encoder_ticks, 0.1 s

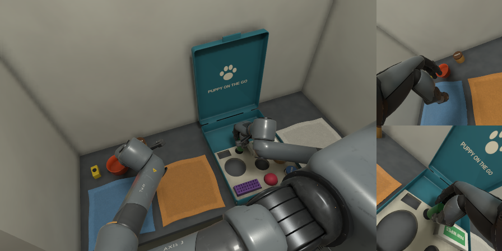R joints 9 13 -52 105 -17 -83 64, 475 -13 101, 0 0 -100, 99 -14 0, 25, tips 17 25 124, 25 65 125, 6 67 124, -14 42 56. L joints 6 89 -34 119 36 -48 72, 526 411 198, 0 1 -100, -96 -29 -1, 51, tips 17 -13 123, 27 -81 125, 6 -81 124, -13 -40 66. Torso joints 753. Base. Camera 6 382 930, 61 -23 -76, -44 -89 -9
2154,2202,1456,3242,1850,1105,2780,25,17,25,124,25,65,125,6,67,124,-14,42,56,2119,3066,1665,3397,2455,1502,2873,51,17,-13,123,27,-81,125,6,-81,124,-13,-40,66,753,0,0,2048

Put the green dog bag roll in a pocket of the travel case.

2155,2200,1455,3238,1850,1107,2781,10,17,32,123,25,62,124,6,63,123,-13,42,57,2119,3066,1665,3397,2455,1502,2873,52,17,-13,123,26,-81,125,6,-81,124,-13,-40,66,753,0,0,2048
